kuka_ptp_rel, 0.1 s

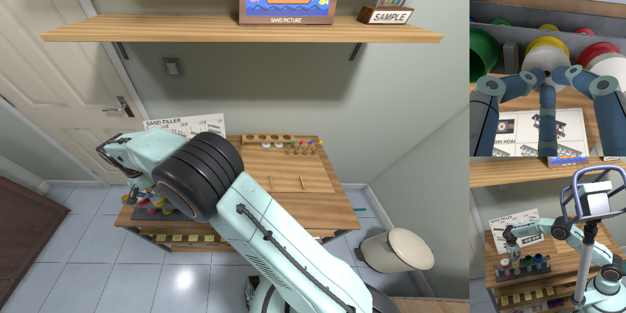R joints -57 49 66 -4 63 -6, 340 534 192, -1 -1 -100, 43 90 -1, 10, tips 0 -12 146, 12 7 147, -12 7 147. Torso joints 320. Base. Head 0 50. Camera 45 210 768, 64 0 -76, 0 -100 0

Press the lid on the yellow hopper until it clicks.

GRIP(4.9)
SET_thumb({thumb_x 0.0, thumb_y 3.3, thumb_z -1.5})
SET_index({index_x -3.7, index_y -1.7, index_z -2.4})
SET_middle({middle_x 3.6, middle_y -2.1, middle_z -2.4})
